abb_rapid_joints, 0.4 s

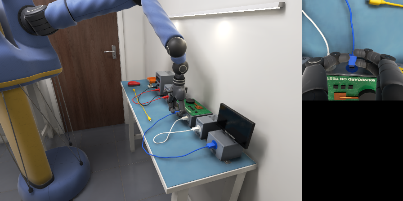R joints 115 44 112 91 53 16 81, 285 -975 40, 3 2 -100, 62 78 4, 10, tips 0 -19 158, 15 11 159, -15 18 159. Torso joints 720. Base. Camera -471 -1287 491, 77 48 -42, 53 -85 0
MoveAbsJ [114.5,44.4,111.7,90.7,52.6,16.3,81.3], vmax, fine, tool0;
g_MoveTo 10.3;
Set_thumb [0.0,-18.6,157.8];
Set_index [15.2,10.6,158.7];
Set_middle [-15.2,17.8,159.4];
Set_torso [719.9];
Set_base [0.0,0.0,0.0];

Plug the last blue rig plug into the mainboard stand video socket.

MoveAbsJ [114.5,44.6,112.0,89.6,52.5,16.9,82.0], vmax, fine, tool0;
g_MoveTo 0.0;
Set_thumb [0.0,3.0,144.4];
Set_index [15.2,-5.8,149.0];
Set_middle [-15.2,-1.3,149.2];
